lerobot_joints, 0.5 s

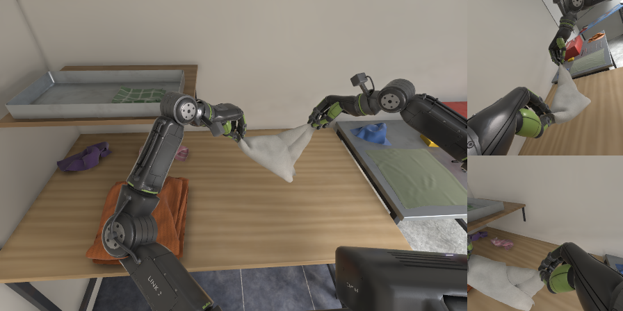R joints 130 31 -103 74 117 -56 51, 577 -60 365, 1 58 -82, 100 6 6, 0, tips 15 47 121, 23 56 125, 4 54 124, -12 51 122, -27 53 109. L joints 103 44 -56 78 104 -78 -10, 544 178 350, 21 -27 -94, -58 73 -34, 0, tips 16 -44 122, 22 -58 126, 4 -55 125, -13 -50 122, -28 -52 109. Torso joints 274. Base. Camera -46 231 777, 76 -6 -65, -6 -100 1
{"right_j1.pos": 130.1, "right_j2.pos": 31.5, "right_j3.pos": -102.6, "right_j4.pos": 73.7, "right_j5.pos": 116.7, "right_j6.pos": -56.1, "right_j7.pos": 51.5, "right_grip.pos": 0, "right_thumb_x.pos": 15.5, "right_thumb_y.pos": 46.8, "right_thumb_z.pos": 121.1, "right_index_x.pos": 22.5, "right_index_y.pos": 56.0, "right_index_z.pos": 125.2, "right_middle_x.pos": 4.0, "right_middle_y.pos": 53.9, "right_middle_z.pos": 123.7, "right_ring_x.pos": -12.4, "right_ring_y.pos": 51.1, "right_ring_z.pos": 121.9, "right_little_x.pos": -27.1, "right_little_y.pos": 53.1, "right_little_z.pos": 109.4, "left_j1.pos": 102.6, "left_j2.pos": 44.0, "left_j3.pos": -55.8, "left_j4.pos": 77.9, "left_j5.pos": 103.6, "left_j6.pos": -77.8, "left_j7.pos": -10.5, "left_grip.pos": 0, "left_thumb_x.pos": 16.5, "left_thumb_y.pos": -44.1, "left_thumb_z.pos": 122.3, "left_index_x.pos": 22.3, "left_index_y.pos": -57.7, "left_index_z.pos": 126.1, "left_middle_x.pos": 4.3, "left_middle_y.pos": -55.2, "left_middle_z.pos": 124.9, "left_ring_x.pos": -12.6, "left_ring_y.pos": -50.0, "left_ring_z.pos": 121.8, "left_little_x.pos": -28.0, "left_little_y.pos": -51.5, "left_little_z.pos": 109.2, "t1.pos": 274.2, "forward.pos": 0.0, "left.pos": 0.0, "turn_left.pos": 0.0}

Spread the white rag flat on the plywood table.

{"right_j1.pos": 130.3, "right_j2.pos": 31.4, "right_j3.pos": -102.7, "right_j4.pos": 73.7, "right_j5.pos": 116.5, "right_j6.pos": -56.2, "right_j7.pos": 51.7, "right_grip.pos": 0, "right_thumb_x.pos": 18.7, "right_thumb_y.pos": 66.4, "right_thumb_z.pos": 110.7, "right_index_x.pos": 20.2, "right_index_y.pos": 40.7, "right_index_z.pos": 118.6, "right_middle_x.pos": 4.7, "right_middle_y.pos": 49.0, "right_middle_z.pos": 121.2, "right_ring_x.pos": -12.4, "right_ring_y.pos": 51.4, "right_ring_z.pos": 121.9, "right_little_x.pos": -27.0, "right_little_y.pos": 53.1, "right_little_z.pos": 109.4, "left_j1.pos": 102.6, "left_j2.pos": 44.0, "left_j3.pos": -55.8, "left_j4.pos": 78.0, "left_j5.pos": 103.6, "left_j6.pos": -77.8, "left_j7.pos": -10.4, "left_grip.pos": 0, "left_thumb_x.pos": 18.6, "left_thumb_y.pos": -67.5, "left_thumb_z.pos": 110.2, "left_index_x.pos": 19.9, "left_index_y.pos": -38.5, "left_index_z.pos": 118.0, "left_middle_x.pos": 4.9, "left_middle_y.pos": -47.8, "left_middle_z.pos": 121.7, "left_ring_x.pos": -12.6, "left_ring_y.pos": -50.4, "left_ring_z.pos": 121.8, "left_little_x.pos": -28.0, "left_little_y.pos": -51.4, "left_little_z.pos": 109.2, "t1.pos": 274.2, "forward.pos": 0.0, "left.pos": 0.2, "turn_left.pos": 0.0}
